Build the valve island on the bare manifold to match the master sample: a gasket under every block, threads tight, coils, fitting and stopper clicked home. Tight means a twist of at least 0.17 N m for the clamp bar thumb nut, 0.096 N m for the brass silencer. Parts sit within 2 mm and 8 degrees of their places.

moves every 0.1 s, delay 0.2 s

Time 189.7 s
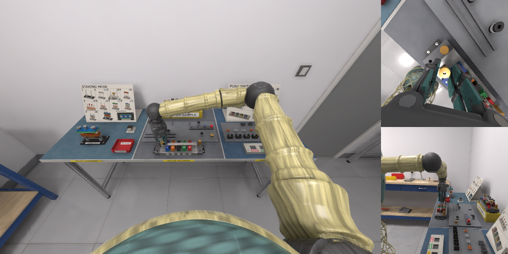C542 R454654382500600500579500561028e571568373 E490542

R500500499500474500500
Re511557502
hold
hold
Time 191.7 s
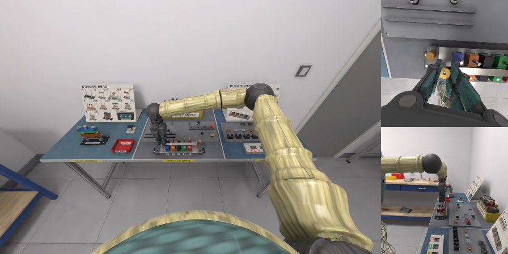C542 R454654382500600500595500468020e571569373 E490542

R501500499500552501500
R501500499499546501500
R500500499500524501500
R500500499500506500500
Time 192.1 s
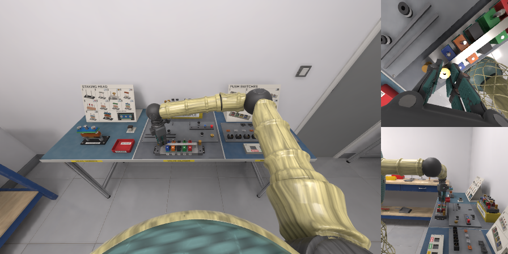C542 R454655382500600500546500411020e572577373 E490542

hold
hold
R501500499500500500510
R501500499500500500508e504542499
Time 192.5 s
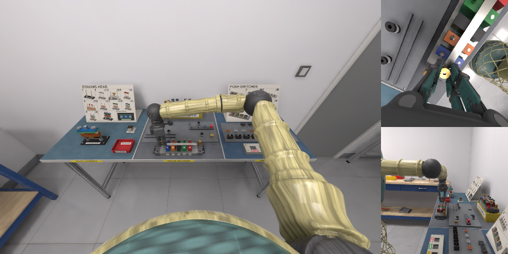C542 R454655382500600500526500403020e572578373 E490542

hold
Re503543499
R500495500500499500500
R501485500500497500500
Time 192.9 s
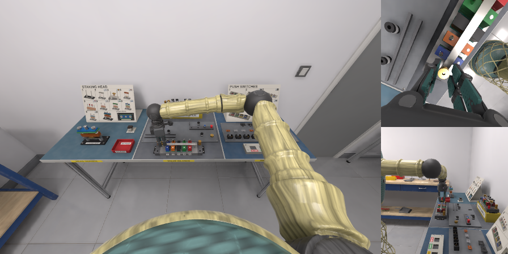C542 R454655382500600500526500403028e572578373 E490542

R509479503500489500500
R522483508500474499500
R533491512500462499507
R538497514500457500500
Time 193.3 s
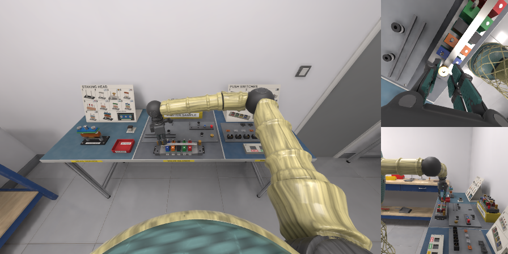C542 R456650383500600500533500406028e575574373 E490542

R538499514500456500500
R538499513500456499500
R538500513500456499500
R537499514500456499500
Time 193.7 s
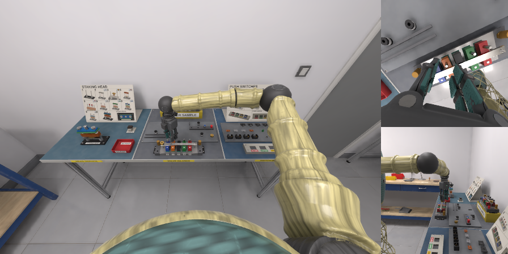C542 R469647388499600500576501435035e588569369 E490542

R538499514500455499500
R538500513500455499500
R537500513500455499500e535554487
R538499514500456499500
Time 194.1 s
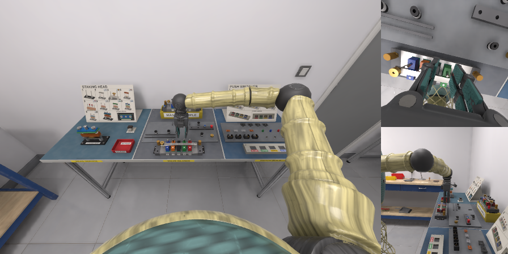C542 R485647394500600500600500496035e602566364 E490542

R544501516500452499500
R542498516500453499500
R536501511500455499500
R535501513500455499500
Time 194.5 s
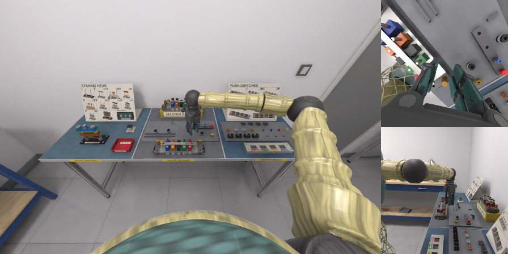C542 R502645400499600500582500558035e616576357 E490542

R538503514500456499500
R538508514501457499500
R537511513501457499500
R533518512500460499500
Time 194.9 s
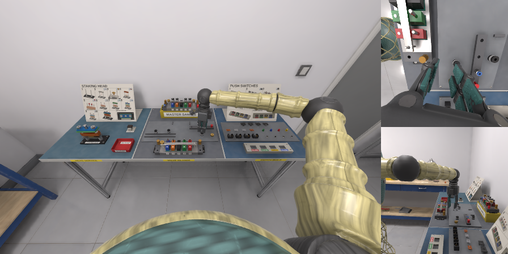C542 R520646406500600499519501598035e626574351 E490542

R529526511500465499500
R522530508500474500500
R512527504500486500500
R503518501501495500500
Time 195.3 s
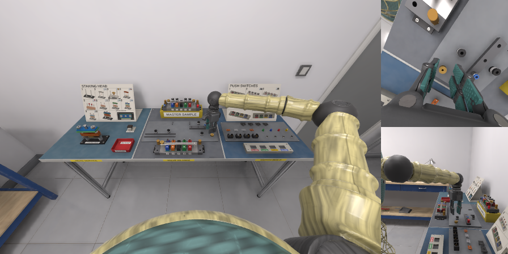C542 R535654412500600500461500592035e633575346 E490542

hold
R499500499
R500499499500500500500
hold
